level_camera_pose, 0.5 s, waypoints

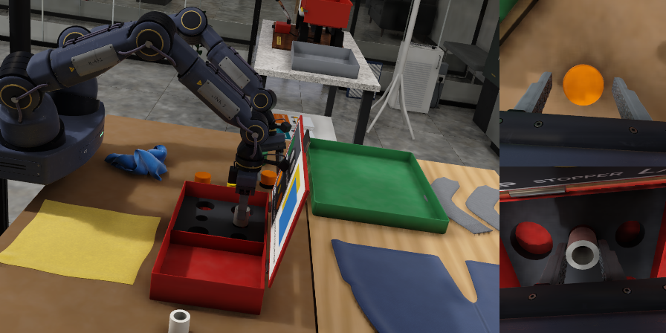R 74 692 1326, 0 100 0, -5 0 -100, 36. L 154 716 1625, 20 94 -28, -81 0 -58, 74. Base. Camera 1573, 5 39 92, 99 -13 0
R518673582500600500495500400036 L539679656520594472419500442074 B500500500

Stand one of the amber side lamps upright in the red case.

R519674581500600500495500400026 L538679656520594472419500442034
